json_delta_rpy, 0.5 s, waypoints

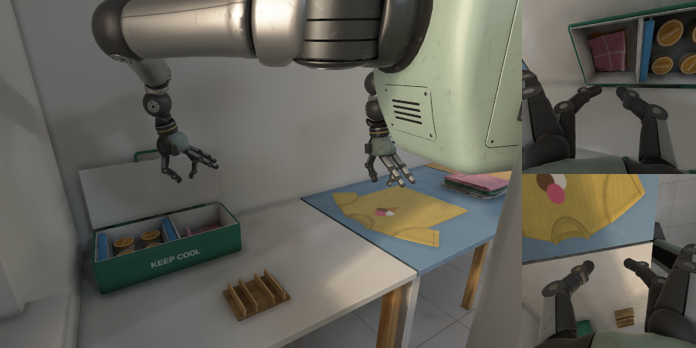R 515 -141 213, -11 -10 -99, -96 -24 13, 44, tips 0 -32 145, 23 101 131, 0 30 147, -23 103 129. L 581 497 266, 12 -19 -98, -9 98 -20, 21, tips 0 20 145, 23 -101 131, 0 -18 147, -23 -102 130. Base. Camera -312 401 573, 93 -15 -34, -17 -98 -3

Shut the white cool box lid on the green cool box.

{"right": {"position": {"x": -0.1, "y": 0.4, "z": 0.1}, "rotation": {"roll": -0.2, "pitch": -0.2, "yaw": 0.0}, "index": {"index_x": 0.0, "index_y": 2.6, "index_z": -2.5}, "middle": {"middle_x": 0.0, "middle_y": 0.0, "middle_z": -0.3}, "ring": {"ring_x": 0.0, "ring_y": -0.6, "ring_z": 0.4}}, "left": {"position": {"x": 32.8, "y": 44.1, "z": 55.0}, "rotation": {"roll": 21.5, "pitch": -6.8, "yaw": -39.6}, "thumb": {"thumb_x": 0.0, "thumb_y": -0.2, "thumb_z": 0.1}, "index": {"index_x": 0.0, "index_y": -2.1, "index_z": -1.3}, "middle": {"middle_x": 0.0, "middle_y": 0.2, "middle_z": 0.0}, "ring": {"ring_x": 0.0, "ring_y": -0.3, "ring_z": -0.3}}, "base": {"forward": 0.1, "left": -0.1, "turn_left": 0.0}}
